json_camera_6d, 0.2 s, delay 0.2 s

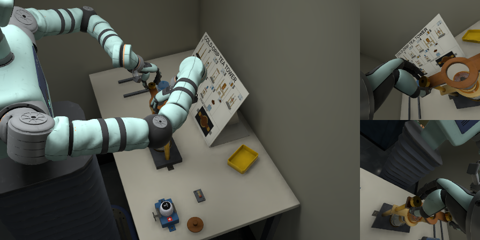R -53 -28 1306, 1 66 75, -100 1 1, 31, tips 13 18 104, 18 61 105, 3 61 105. L -106 -133 1401, 1 66 75, -76 49 -42, 31, tips 12 -18 104, 18 -61 105, 3 -61 105. Base. Camera 2012, -1 -67 -75
{"right": {"position": [-0.053, -0.028, 1.306], "rotation": [-0.001, 0.751, -0.660, -1.000, 0.008, 0.011], "gripper": 0.031, "thumb": [0.013, 0.018, 0.104], "index": [0.018, 0.061, 0.105], "middle": [0.003, 0.061, 0.105]}, "left": {"position": [-0.106, -0.133, 1.401], "rotation": [0.644, 0.568, -0.511, -0.765, 0.486, -0.424], "gripper": 0.031, "thumb": [0.012, -0.018, 0.104], "index": [0.018, -0.061, 0.105], "middle": [0.003, -0.061, 0.105]}, "base": [0.000, 0.000, 0.000]}

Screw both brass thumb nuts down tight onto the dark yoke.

{"right": {"position": [-0.053, -0.028, 1.307], "rotation": [-0.026, 0.750, -0.661, -1.000, -0.012, 0.026], "gripper": 0.020, "thumb": [0.013, 0.024, 0.104], "index": [0.018, 0.057, 0.105], "middle": [0.003, 0.055, 0.105]}, "left": {"position": [-0.105, -0.133, 1.402], "rotation": [0.632, 0.576, -0.519, -0.775, 0.475, -0.417], "gripper": 0.020, "thumb": [0.012, -0.024, 0.104], "index": [0.018, -0.054, 0.105], "middle": [0.003, -0.055, 0.105]}, "base": [0.000, 0.000, 0.000]}
